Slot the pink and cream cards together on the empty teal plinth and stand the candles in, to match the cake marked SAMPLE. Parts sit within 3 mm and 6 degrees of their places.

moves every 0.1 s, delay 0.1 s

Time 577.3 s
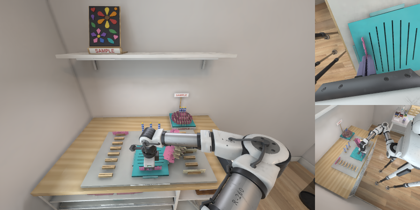C529 R493640333501600501498499600001e573562297

R501499500
R500494500
R499488500
R496480499
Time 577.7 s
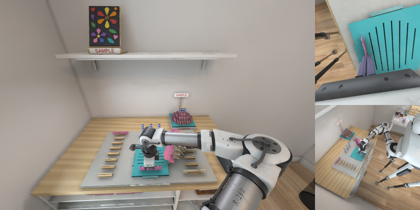C529 R493639333501600500498500600001e573562296

R490476499
R476479498
R463485496
R454491495
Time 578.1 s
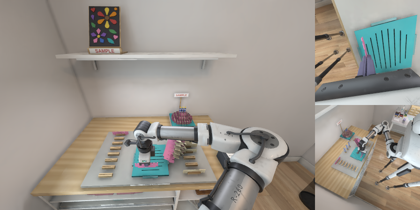C529 R486630332501600501498499600001e570557299

R450495495
R448497494500500499500
R448499494
R448501494500500499500
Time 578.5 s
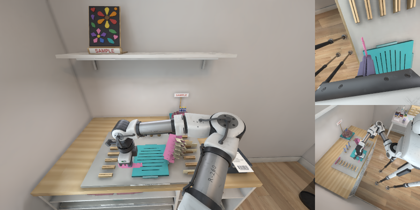C529 R465628330502600500498500600001e555554313

R448502494
R449503494499500499500
R452506494
R461510495
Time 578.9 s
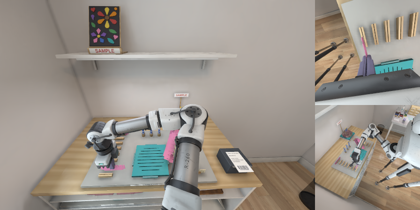C529 R444629328503600499498501600001e533554325

R473513497
R487514499
R496512500
R500507500
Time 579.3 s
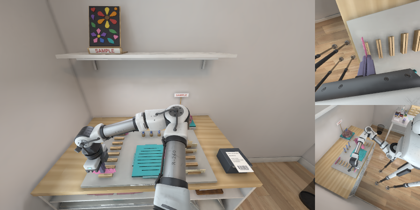C529 R434634327503600499498501600001e521557330

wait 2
R500500500
R500500501501500500500
R499501502502499500500
R499501501
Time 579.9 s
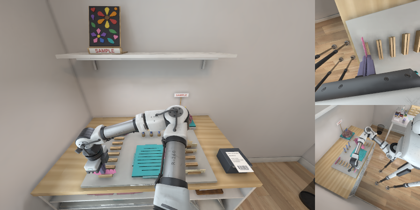C529 R434635327503600500498500600001e520558331

R500502500
R500502500
R500503500
R500503500
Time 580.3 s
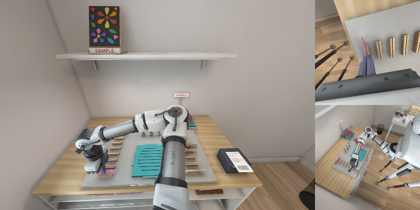C529 R434636327503600501497499600001e520558331

R500503500
hold
hold
hold
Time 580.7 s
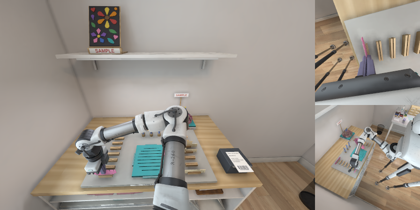C529 R434637327503600501497499600001e520558331

R500501500500500501500
R500503500
R501504500500500502500
R501505500500500502500
R501505500
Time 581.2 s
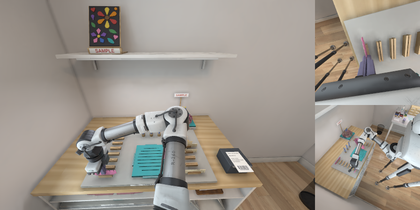C529 R434638327502600501497499600001e521559331

R500505500
R500504500
hold
hold
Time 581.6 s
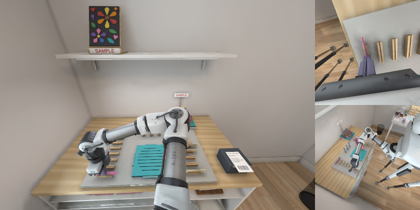C529 R434640327500600501497499600001e521560331

R500500500500500501512
hold
hold
hold
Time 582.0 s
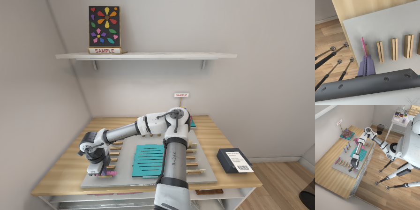C529 R434640327500600501497499600004e522560331

hold
R500497500
R500491500
R500480500
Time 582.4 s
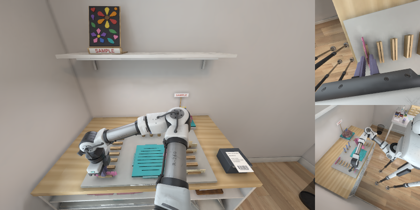C529 R434639327500600501497499600012e522560331

R500468500
R500457500
R500450500499500499500e503484494
R501448501e504494497
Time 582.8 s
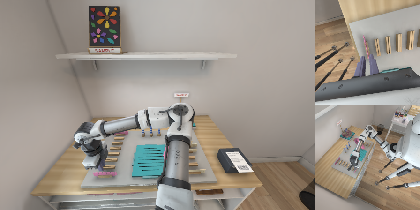C529 R434625327499600501497499600012e523554329

R502449503e504494497
R505456505e505490495
R508466507
R511480509
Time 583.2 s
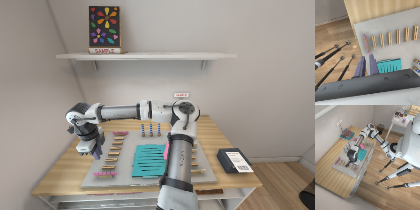C529 R436605328500600500497500600012e525550327

R511492510
R508499508
hold
hold
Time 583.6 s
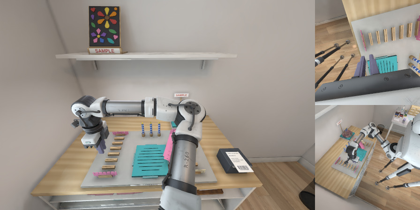C529 R440602332500600500497500600012e529549325

hold
R500498500
R500491500e499490500
R500483500e499482500
R500480500e499478500
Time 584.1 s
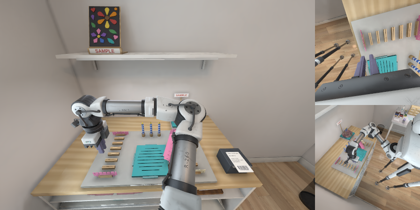C529 R440601332500600500497500600012e529549325

R500484499e500483500
R500491500
hold
hold
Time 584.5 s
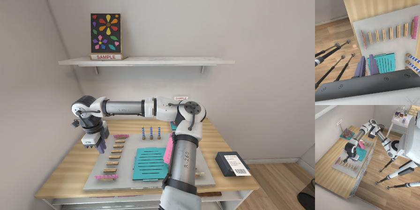C529 R440602332500600500497500600012e529549325

hold
hold
B501499500
B505494500
B511486500
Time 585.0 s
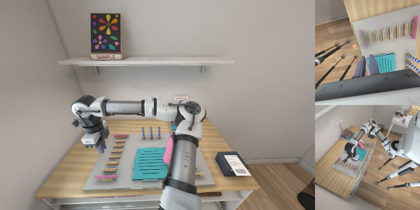C529 R440601332500600500497500600012e529549325

B518478500
B523471500
B528465499
B531462499
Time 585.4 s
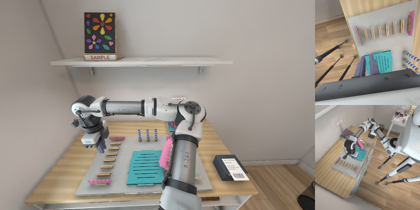C529 R440601332500600500497500600012e529549325

B532460500
B531461500
B530463500
B527467500
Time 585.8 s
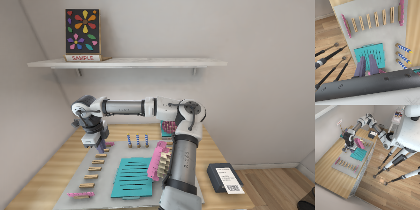C529 R440601332500600500497500600012e529549325

B522473500
B516480499
B510488499
hold
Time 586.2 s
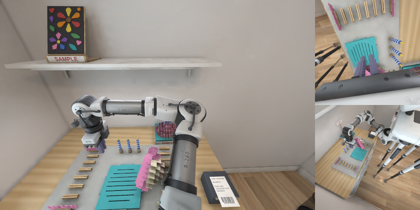C529 R439601331500600500497500600012e529549325

hold
hold
hold
hold
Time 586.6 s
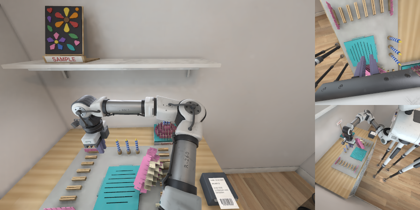C529 R440601332500600500497500600012e529549325

hold
hold
R501501500502503499500e499501501
R503502500504506497500e498502502
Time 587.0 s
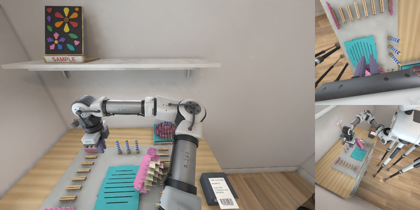C529 R440601332500600500497500600012e529549325

R504503500505507496500e497504503
R505503500506508496500e496500501
R506503500507510496500
R506503499508511495500
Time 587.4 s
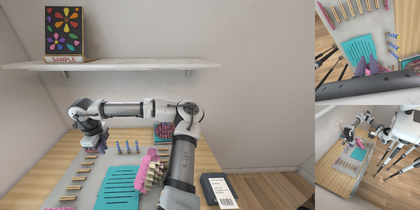C529 R441603332505600507507493600012e528550326

R506504499508511495500
R506504499508511494500e492494500
R507503500509512494500e490503504
R508504499509513494500e489500503
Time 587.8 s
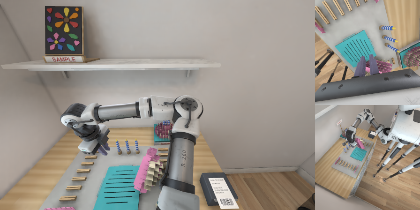C529 R444604331514598517522481596012e525545325

R508504499509514494500e488491499
R508503499510514493500e486487498
R508504499510514493500e485487497
R509504498510514493500
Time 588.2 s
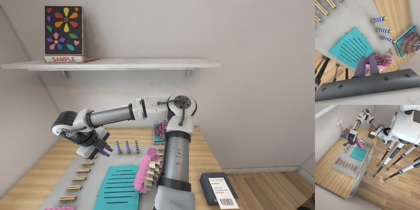C529 R447605331527593525537466586012e520543325

R509504498510514493500
R509503498510514493500
R508503498510515493500
R509503498510515493500
